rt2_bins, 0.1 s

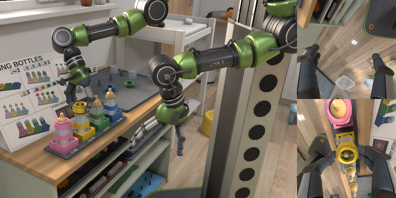R 488 -39 134, 0 0 -100, 72 -69 0, 46, tips 0 -31 145, 12 31 147, -12 32 146. L 258 220 119, 30 0 -95, -95 0 -30, 126, tips 0 75 145, 12 -74 147, -12 -74 147. Base. Camera 429 911 592, -18 -89 -41, -98 17 5

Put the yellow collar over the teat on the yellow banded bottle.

0 128 129 126 129 130 126 193 128 128 128 128 128 128 128 128 128 128 128 128 128 128 128 0 128 128 128 128 128 128 128 128 128 128 128 128
